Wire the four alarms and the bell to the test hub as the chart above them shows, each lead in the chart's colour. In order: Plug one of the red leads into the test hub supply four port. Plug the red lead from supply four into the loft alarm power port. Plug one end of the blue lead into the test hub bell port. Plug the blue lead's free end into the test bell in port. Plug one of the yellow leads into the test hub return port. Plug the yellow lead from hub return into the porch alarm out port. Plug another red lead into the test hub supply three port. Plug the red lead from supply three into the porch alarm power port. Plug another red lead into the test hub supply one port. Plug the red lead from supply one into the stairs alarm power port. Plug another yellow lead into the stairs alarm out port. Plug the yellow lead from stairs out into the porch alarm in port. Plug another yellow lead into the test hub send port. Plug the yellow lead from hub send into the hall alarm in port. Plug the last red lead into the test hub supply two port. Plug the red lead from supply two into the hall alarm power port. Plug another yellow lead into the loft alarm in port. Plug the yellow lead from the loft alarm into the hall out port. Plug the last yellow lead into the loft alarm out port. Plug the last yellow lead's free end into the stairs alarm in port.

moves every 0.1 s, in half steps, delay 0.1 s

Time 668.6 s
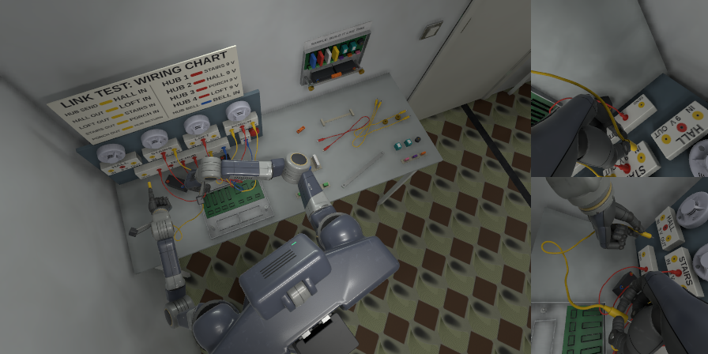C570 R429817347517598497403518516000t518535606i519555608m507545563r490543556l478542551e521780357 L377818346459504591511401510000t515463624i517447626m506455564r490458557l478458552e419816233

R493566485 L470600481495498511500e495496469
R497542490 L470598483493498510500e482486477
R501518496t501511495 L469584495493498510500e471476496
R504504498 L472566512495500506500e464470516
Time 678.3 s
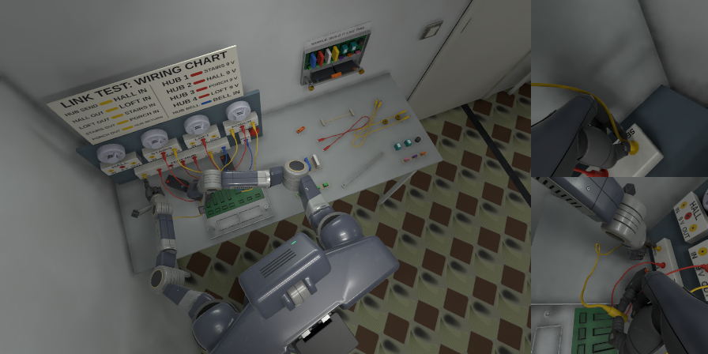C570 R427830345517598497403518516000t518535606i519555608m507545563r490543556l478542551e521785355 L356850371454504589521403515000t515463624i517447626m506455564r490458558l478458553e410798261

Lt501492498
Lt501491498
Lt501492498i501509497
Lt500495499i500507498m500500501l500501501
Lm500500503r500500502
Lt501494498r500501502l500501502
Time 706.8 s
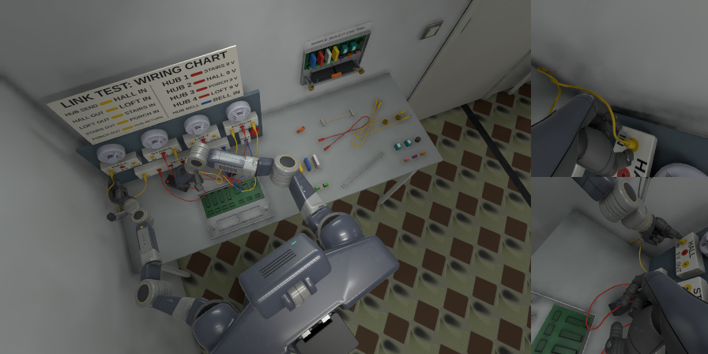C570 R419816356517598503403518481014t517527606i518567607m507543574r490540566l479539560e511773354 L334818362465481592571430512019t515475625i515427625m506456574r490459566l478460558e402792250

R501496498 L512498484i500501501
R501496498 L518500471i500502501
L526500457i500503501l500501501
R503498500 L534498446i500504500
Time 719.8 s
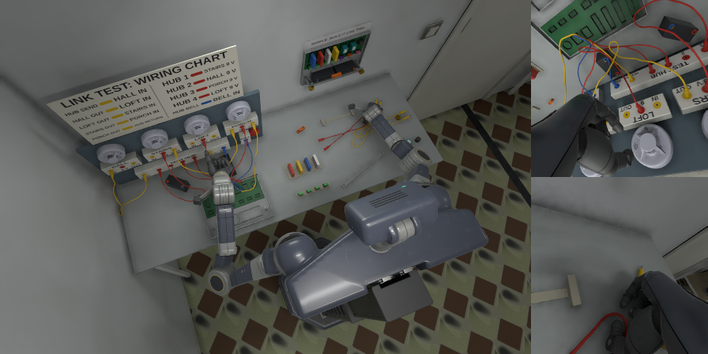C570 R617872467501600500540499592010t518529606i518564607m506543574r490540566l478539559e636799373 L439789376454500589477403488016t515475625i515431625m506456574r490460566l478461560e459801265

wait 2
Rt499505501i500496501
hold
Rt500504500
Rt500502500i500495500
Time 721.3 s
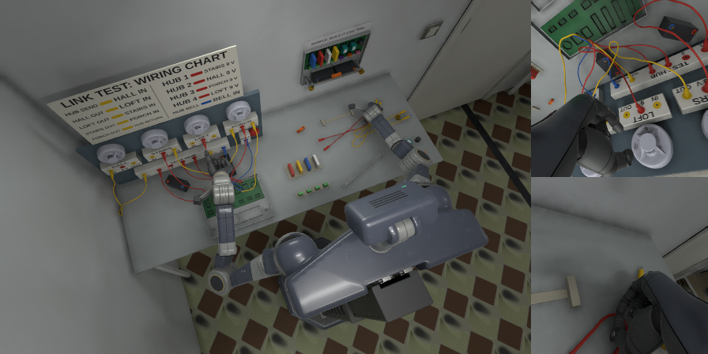C570 R617872468500600500540499592000t517539607i519553608m506543574r490540566l478539559e636799373 L439789376454500589477403488016t515475625i515431625m506456574r490460566l478461560e459801265

R500498496t500505499i501495499
R500484496t501503498i501497498
R500464496t501508495i502492495m500500498r500500498l501500498
R500444496t502514491i503487491m500500497r500500497
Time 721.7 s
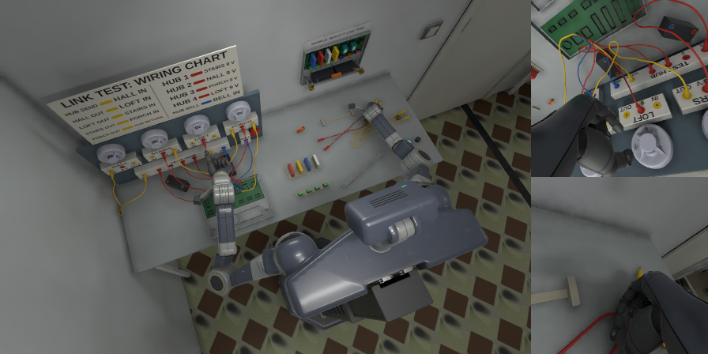C570 R616868467501600500540500592000t518539607i520553608m506543573r490540566l478539559e638799372 L439789376454500589477403488016t515475625i515431625m506456574r490460566l478461560e458801265

R498432493t502515490i502486490m500500497l501501497
R497438492m500500497r500500497e520482504
R498456495i503487491m500500497r500500497l501500498
R500476496m500500497l500500498
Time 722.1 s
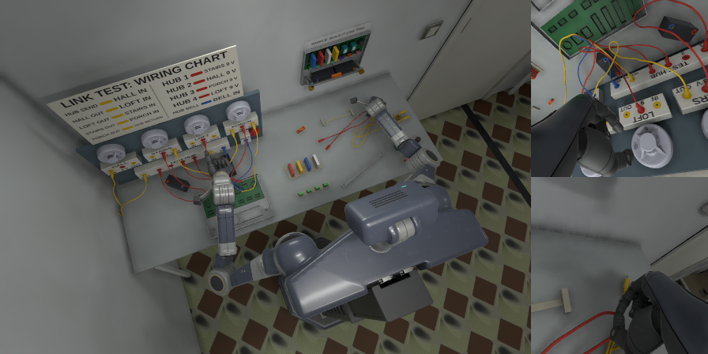C570 R616857466500600500540499591000t518540607i519552608m506543570r490540562l479540556e642797372 L439789376454500589477403488016t515475625i515431625m506456574r490460566l478461560e458801265

Rm500500497r500500497l500500498
R501496498m500500497l500500498
Rm500500497r500501497l500501498
Rm500500497l500501498
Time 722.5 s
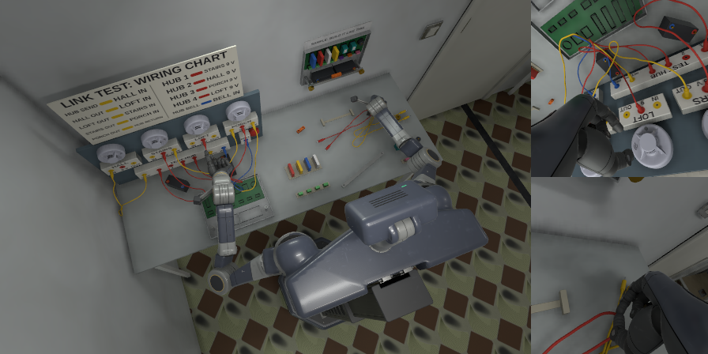C570 R616855466501600500540500591000t517540607i519552608m507544566r490540559l479540554e643796372 L439789376454500589477403488016t515475625i515431625m506456574r490460566l478461560e458801265

Rm500501498r500501498l500501498
R499494497m500501498
R497482497m500501499r499501499l500501499
R493464495
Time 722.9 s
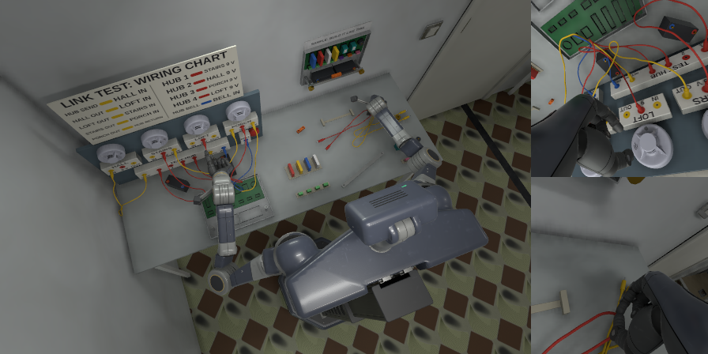C570 R615854466501600500540500591000t517540607i519552608m507544563r490541557l478541551e643796372 L439789376454500589477403488016t515475625i515431625m506456574r490460566l478461560e458801265

R490444494r499501499
R487430490r500501499
R485424490e508474512
R483426489e506472513
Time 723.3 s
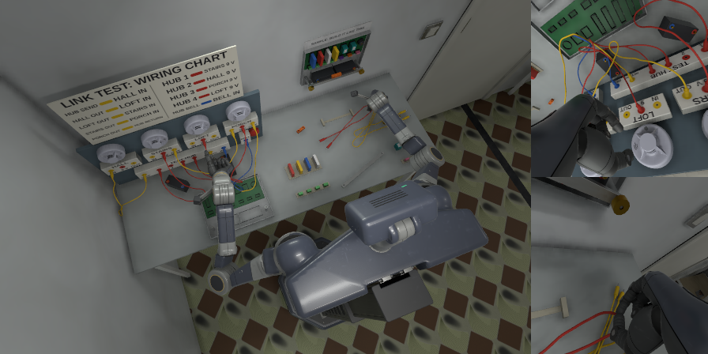C570 R612839464500600500540500591000t517540607i519552608m507545563r490542556l478542551e646792373 L439789376454500589477403488016t515475625i515431625m506456574r490460566l478461560e459801265

R483430489499502502500e503472514
R480438490
R481450488500500500500
R479460488
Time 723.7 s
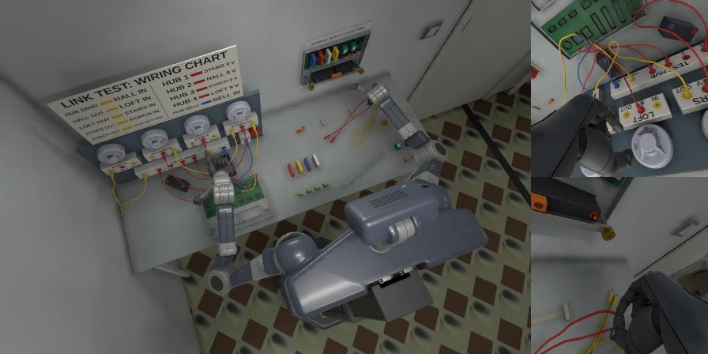C570 R608825462500600500541500591000t517540607i519552608m507545563r490543556l478542551e646787376 L439789376454500589477403488016t515475625i515431625m506456574r490460566l478461560e459801265

R479466488
R479468488
R479468488
R479470488
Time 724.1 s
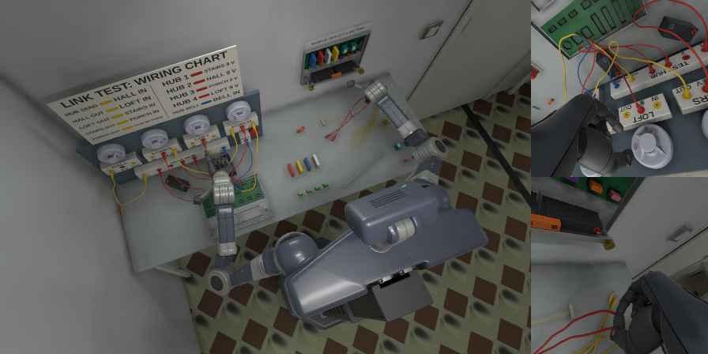C570 R603818460500600501541500591000t517540607i519552608m507545563r490543556l478542551e645785378 L439789376454500589477403488016t515475625i515431625m506456574r490460566l478461560e459801265

R478470485
R480468486
R479468488
R477470487e491480512
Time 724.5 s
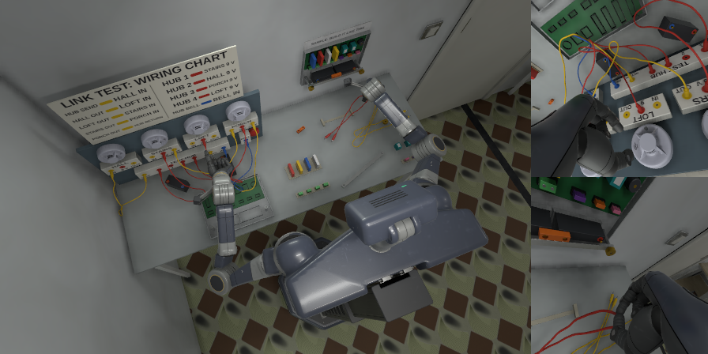C570 R598812457500600500541500591000t517540607i519552608m507545563r490543556l478542551e643782380 L439789376454500589477403488016t515475625i515431625m506456574r490460566l478461560e459801265

R477470487
R472468483
R464470477
R453470473
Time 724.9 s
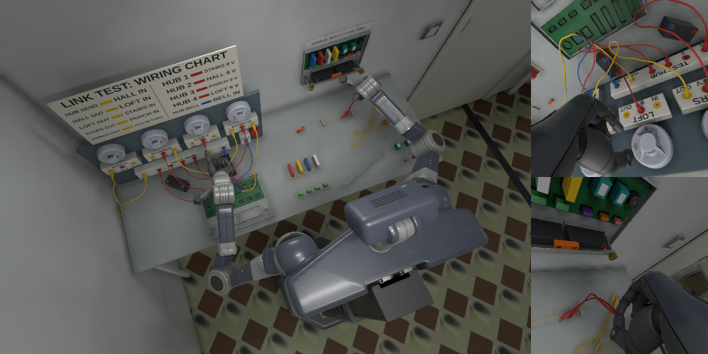C570 R591805454500600500541500591000t517540607i519552608m507545563r490543556l478542551e640779382 L439789376454500589477403488016t515475625i515431625m506456574r490460566l478461560e459801265

R445472470
R451478472
R467484481e481486510
R483490489
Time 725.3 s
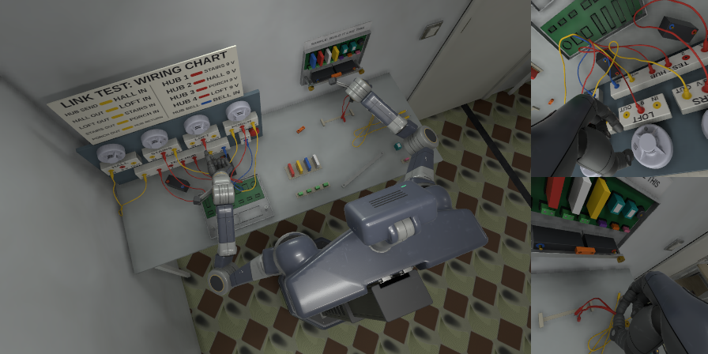C570 R581800449500600501541499591000t517540607i519552608m507545563r490543556l478542551e634776385 L439789376454500589477403488016t515475625i515431625m506456574r490460566l478461560e459801265

R496496494
hold
hold
hold
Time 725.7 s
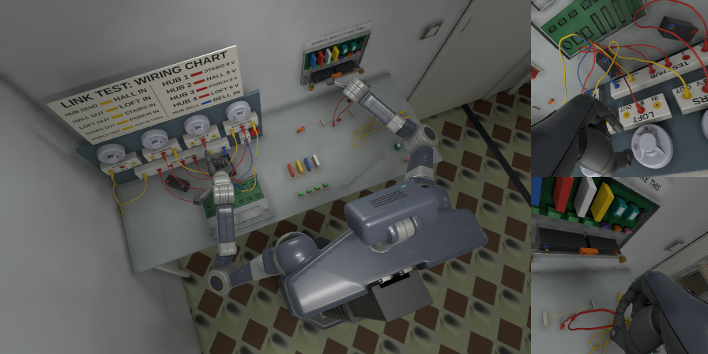C570 R580800448500600500541500591000t517540607i519552608m507545563r490543556l478542551e633776385 L439789376454500589477403488016t515475625i515431625m506456574r490460566l478461560e458801265

hold
hold
hold
hold
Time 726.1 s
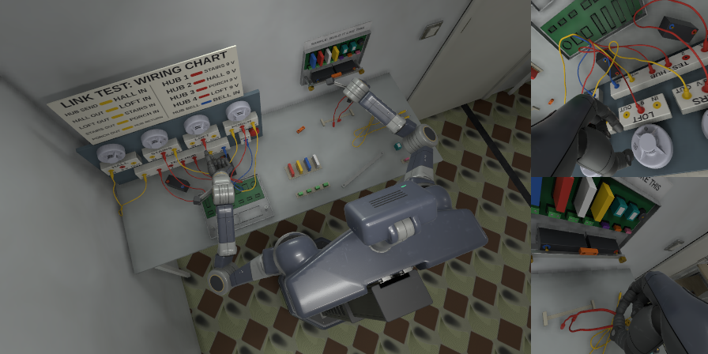C570 R580800448500600500541500591000t517540607i519552608m507545563r490543556l478542551e633776385 L439789376454500589477403488016t515475625i515431625m506456574r490460566l478461560e458801265

hold
hold
hold
R503498493
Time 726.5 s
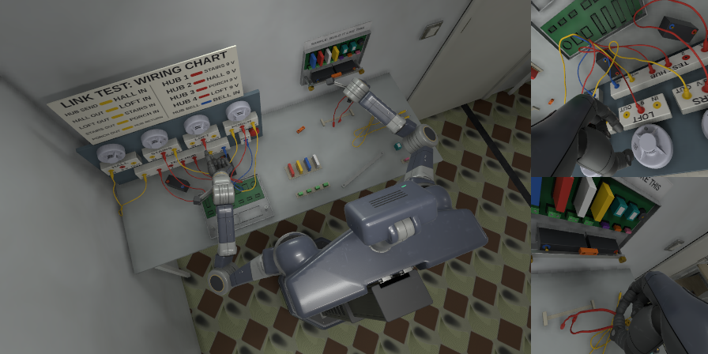C570 R580800448500600500541500591000t517540607i519552608m507545563r490543556l478542551e633776385 L439789376454500589477403488016t515475625i515431625m506456574r490460566l478461560e458801265

R504496484
R504494474
R505494465
R506492462
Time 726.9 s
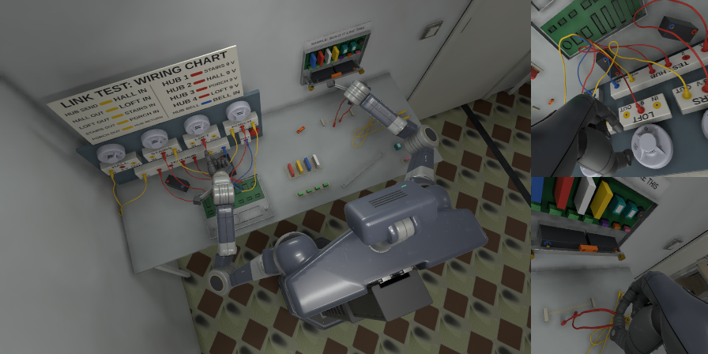C570 R581799444500600500541500591000t517540607i519552608m507545563r490543556l478542551e634776385 L439789376454500589477403488016t515475625i515431625m506456574r490460566l478461560e458801265

R505492461
R499494465
R490498470
R475504475
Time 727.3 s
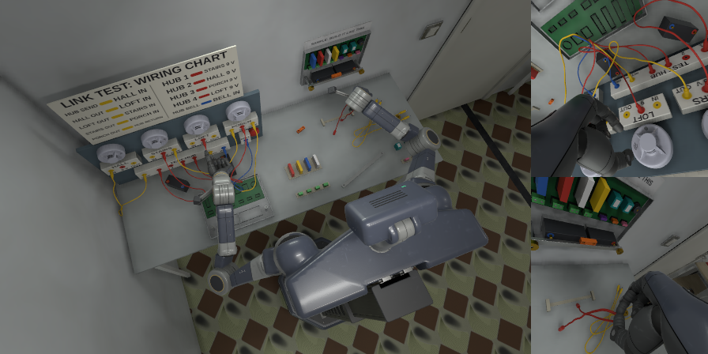C570 R580798436500600501541499591000t517540607i519552608m507545563r490543556l478542551e636779384 L439789376454500589477403488016t515475625i515431625m506456574r490460566l478461560e458801265

R462510481
R453512488e466496510
R447514492e461494511
R444516495
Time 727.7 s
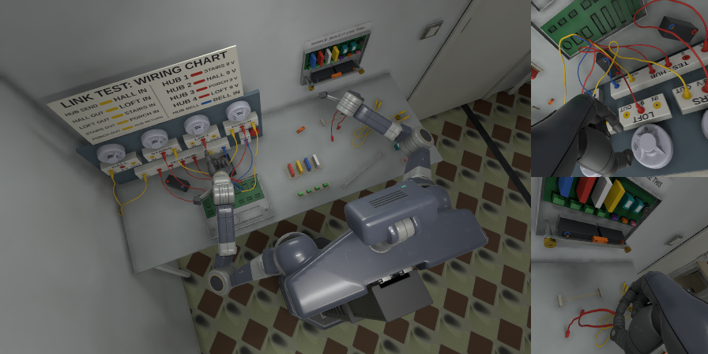C570 R570801433500600500541500591000t517540607i519552608m507545563r490543556l478542551e629779386 L439789376454500589477403488016t515475625i515431625m506456574r490460566l478461560e458801265

R441518496
R439520497
R439524496
R441528492
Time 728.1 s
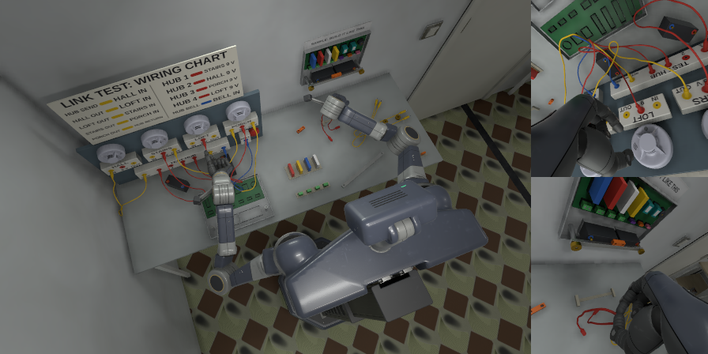C570 R556806433500600500541500591000t517540607i519552608m507545563r490543556l478542551e617779387 L439789376454500589477403488016t515475625i515431625m506456574r490460566l478461560e458801265

R440532489e451502498
R440536487e452502496
R441538486
R444542484500498500500
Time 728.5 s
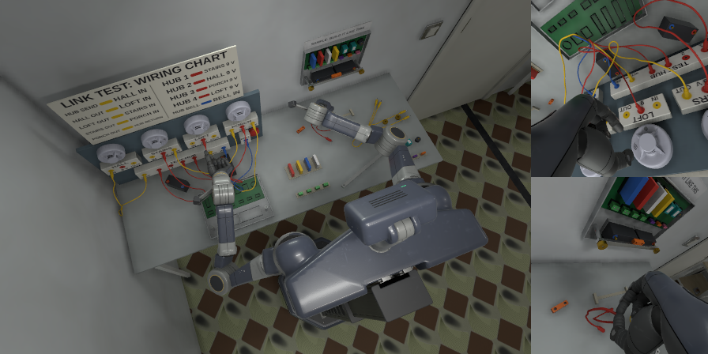C570 R542814431500600500541500591000t517540607i519552608m507545563r490543556l478542551e606780386 L439789376454500589477403488016t515475625i515431625m506456574r490460566l478461560e459801265

R446544483502496501500
R451548483501492503500
R455552482499488502500
R458554481500486500500
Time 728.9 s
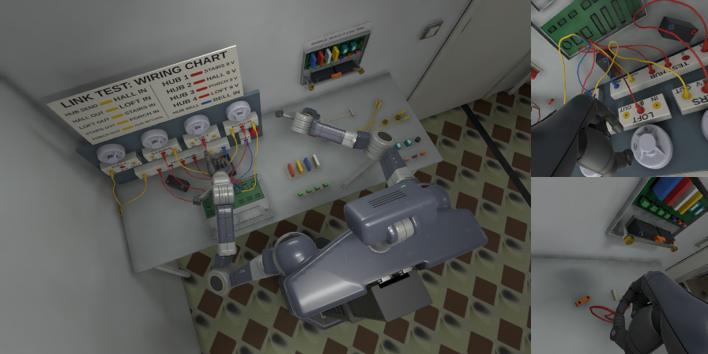C570 R532824428500600500537500593000t517540607i519552608m507545563r490543556l478542551e599783383 L439789376454500589477403488016t515475625i515431625m506456574r490460566l478461560e459801265

R458554481502486501500e473512487
R461556480502486501500
R463556484499484502500
R469556486499482502500
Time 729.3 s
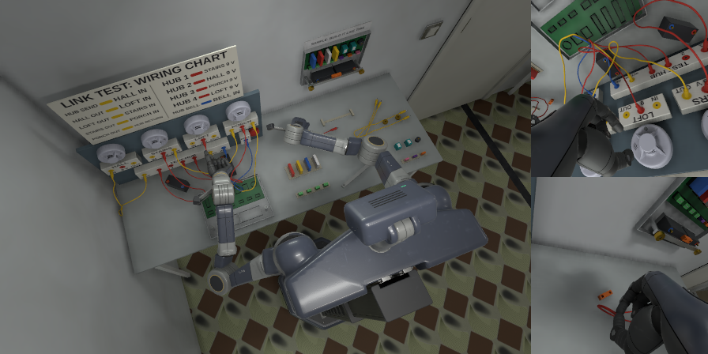C570 R522836424500600500526500596000t517540607i519552608m507545563r490543556l478542551e593787380 L439789376454500589477403488016t515475625i515431625m506456574r490460566l478461560e459801265

R475556486502480501500
R481556488502478501500
R485556490499478502500
R488554491499480502500e498514493
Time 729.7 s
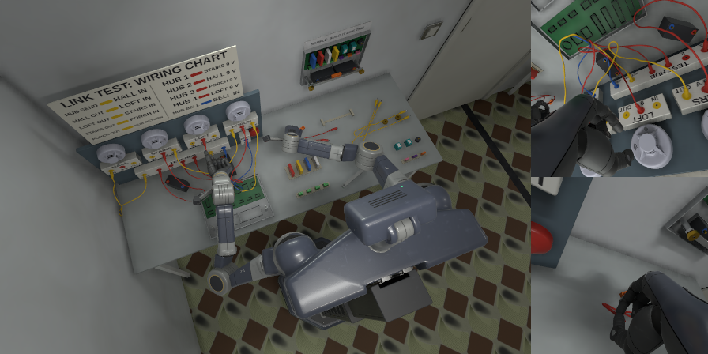C570 R516851421500600500509500600000t517540607i519552608m507545563r490543556l478542551e591793376 L439789376454500589477403488016t515475625i515431625m506456574r490460566l478461560e459801265

R490552494502482501500
R491550494502488501500
R494546493500492500500
R498542495
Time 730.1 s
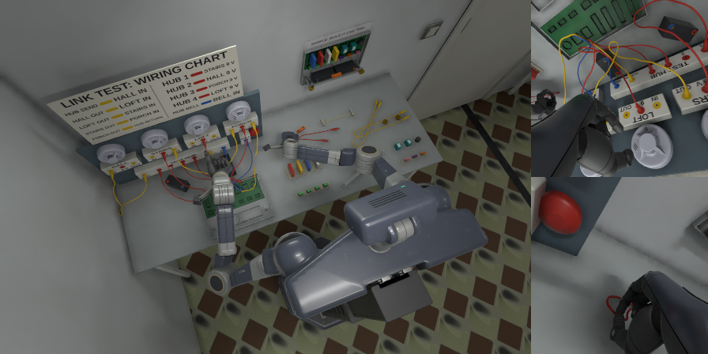C570 R513862420500600500499500600000t518540607i519552608m507545563r490543556l478542551e589796374 L439789376454500589477403488016t515475625i515431625m506456574r490460566l478461560e458801265

R501536498
R501526498
R503516499
R503508499
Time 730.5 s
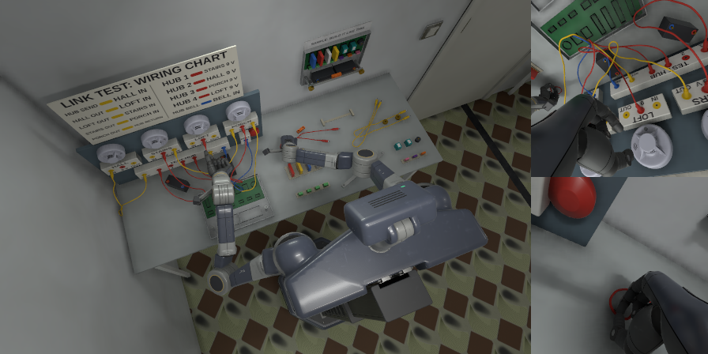C570 R513869420500600500498500600000t518540607i519552608m507545563r490543556l478542551e588797372 L439789376454500589477403488016t515475625i515431625m506456574r490460566l478461560e458801265

hold
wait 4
R503496499
hold
hold
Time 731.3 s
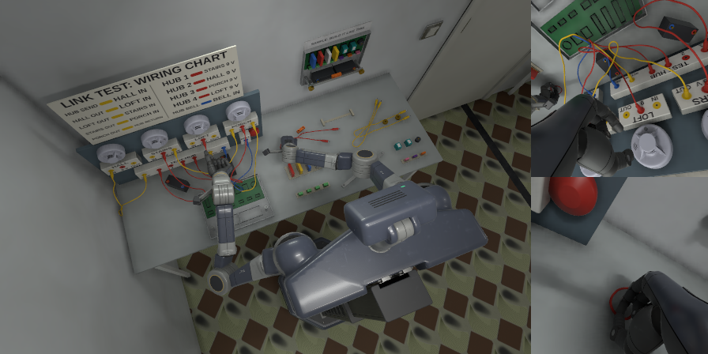C570 R513869420500600500498500600000t518540607i519552608m507545563r490543556l478542551e587797371 L439789376454500589477403488016t515475625i515431625m506456574r490460566l478461560e459801265

hold
Rt502513491i503489492m500500501r500500501
Rt501504495i501498496m500498503r500500503l500500502
Rt500494500i499508499m500500506r500498508l501497505
Rt500490500i499512500m500499506r500499506l501497507
Rt500488501i498513501m500500505r500499503
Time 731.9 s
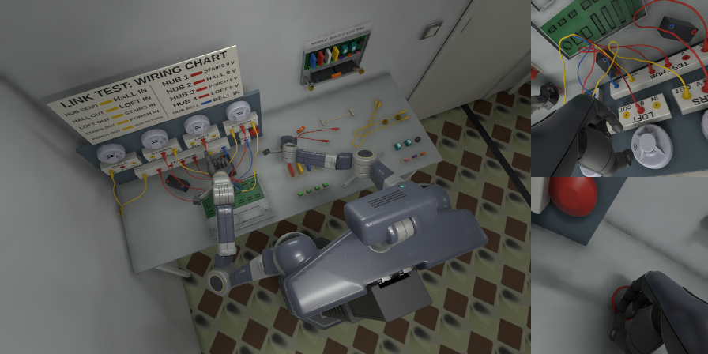C570 R513869420500600500498500600000t518538606i519556607m507544567r490541561l479540554e587797371 L439789376454500589477403488016t515475625i515431625m506456574r490460566l478461560e459801265

Rt500493500i499507501r500500502l500500504
Rt500498500i500501500m500500505r500500502l500500502
Ri500499500r500500502
Rr500500502
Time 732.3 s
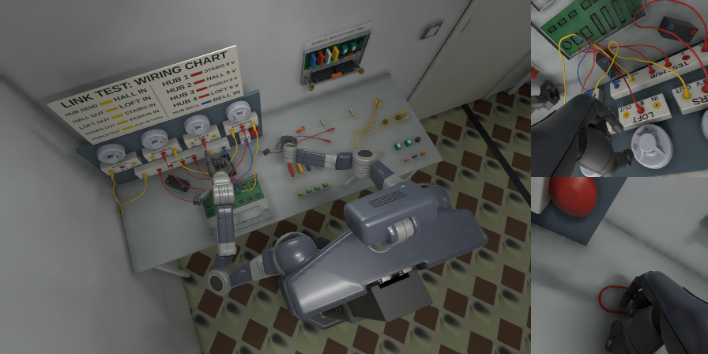C570 R513869420500600500498500600010t518529607i518565608m507543573r490541564l479539559e587797371 L439789376454500589477403488016t515475625i515431625m506456574r490460566l478461560e458801265

hold
R503494499r500499501
R503486499
R504472500
R507456498
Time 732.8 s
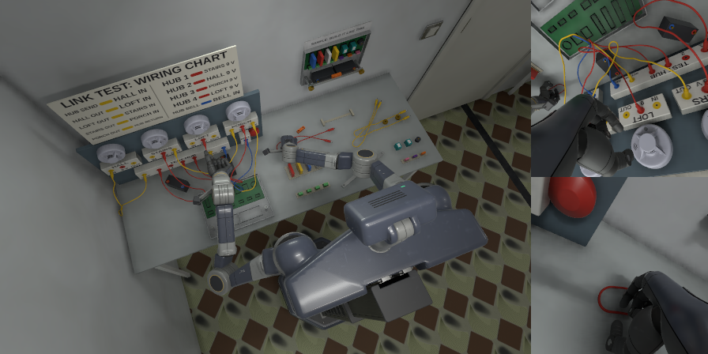C570 R513867420500600500498500600010t518529607i518565608m507543575r490540566l479539560e589797372 L439789376454500589477403488016t515475625i515431625m506456574r490460566l478461560e459801265

R515440500e525482523
R528426500e537480527
R542416503e547482527
R552412505e554482526
